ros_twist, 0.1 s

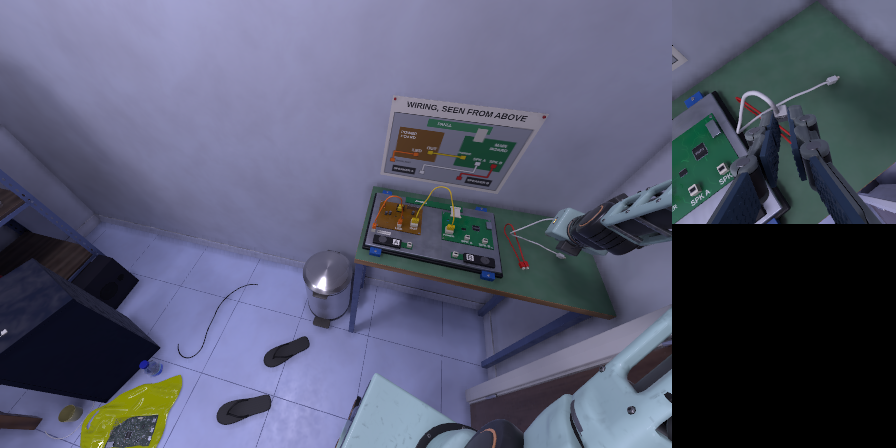R 637 -104 182, 66 -10 -74, -14 -99 0, 11. Base. Camera -14 174 739, 54 32 -78, 51 -86 0

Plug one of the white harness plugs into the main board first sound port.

twist: {linear: {x: -0.011, y: 0.249, z: -0.113}, angular: {x: 0.02, y: 0.01, z: 0.45}}
gripper: {position: 0.000}
cmd_vel: {linear: {x: 0.000, y: 0.000}, angular: {z: 0.00}}
